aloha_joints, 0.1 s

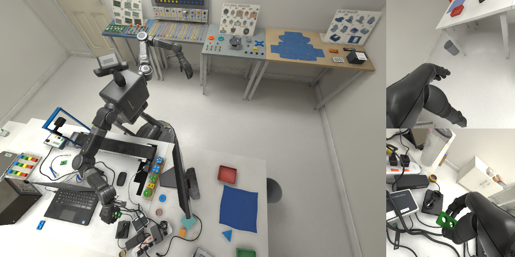R joints 12 74 8 84 37 -90 70, 389 -705 126, 0 0 -100, 14 -99 0, 26, tips 15 25 124, 23 67 125, 6 66 125, -10 42 56, -22 42 51. L joints 77 130 -72 124 124 -54 -38, 244 467 214, 1 1 -100, -91 42 0, 96, tips 15 12 123, 21 -106 124, 4 -106 125, -13 -107 122, -28 -104 102. Torso joints 219. Base. Camera 823 -434 1163, -24 40 -88, 89 46 -3
[1.344, 2.273, -1.259, 2.165, 2.157, -0.940, -0.657, 1.00, 0.015, 0.012, 0.123, 0.021, -0.106, 0.124, 0.004, -0.106, 0.125, -0.013, -0.107, 0.122, -0.028, -0.104, 0.102, 0.216, 1.289, 0.137, 1.469, 0.643, -1.571, 1.223, 0.27, 0.015, 0.025, 0.124, 0.023, 0.067, 0.125, 0.006, 0.066, 0.125, -0.010, 0.042, 0.056, -0.022, 0.042, 0.051, 0.219, 0.000, 0.000, 0.000]

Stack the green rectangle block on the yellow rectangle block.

[1.344, 2.262, -1.267, 2.147, 2.159, -0.942, -0.667, 1.00, 0.015, 0.012, 0.123, 0.021, -0.106, 0.124, 0.004, -0.106, 0.125, -0.013, -0.107, 0.122, -0.028, -0.104, 0.102, 0.226, 1.290, 0.127, 1.481, 0.639, -1.582, 1.231, 0.12, 0.016, 0.041, 0.120, 0.022, 0.059, 0.123, 0.006, 0.058, 0.122, -0.011, 0.042, 0.057, -0.021, 0.041, 0.052, 0.219, 0.014, 0.030, -0.032]
